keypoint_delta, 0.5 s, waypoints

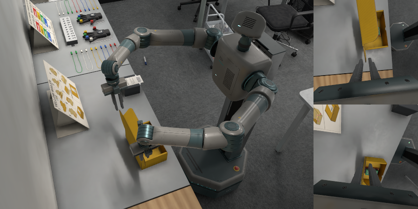R -159 1200 1034, 14 98 -14, 90 -6 43, 21. L -12 1200 722, -3 98 20, 90 -6 43, 21. Base. Camera 1427, 3 75 66, 100 -4 0

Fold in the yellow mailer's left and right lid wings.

R509543495514499507482502491 L499545510485502492514499506 B500500500
